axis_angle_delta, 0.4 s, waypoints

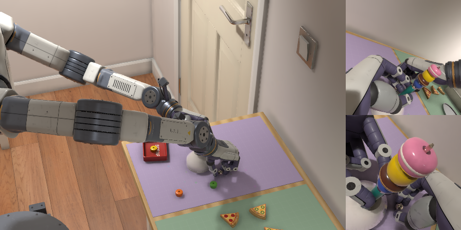R 645 -324 817, 0 0 -100, 98 21 0, 12, tips 15 32 124, 23 59 126, 6 60 125, -10 40 65, -22 39 60. L 602 -263 876, -20 -96 -21, -98 20 -1, 6, tips 15 -35 125, 25 -55 126, 5 -57 125, -10 -43 56, -22 -42 51. Camera 179 -1392 1973, 23 74 -63, 95 -30 -1

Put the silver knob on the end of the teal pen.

right position: 0.0 0.0 0.0; gripper: 0.0; thumb: 0.0 0.3 0.0; index: 0.0 -0.6 0.0; middle: 0.0 -0.7 0.0; ring: 0.0 0.0 0.0; little: 0.0 0.0 -0.1
left position: 0.0 0.0 0.0; gripper: 0.0; thumb: 0.2 -1.8 -0.6; index: -0.2 1.0 -0.4; middle: 0.0 0.7 -0.3; ring: 0.0 0.0 0.0; little: 0.0 0.0 0.0
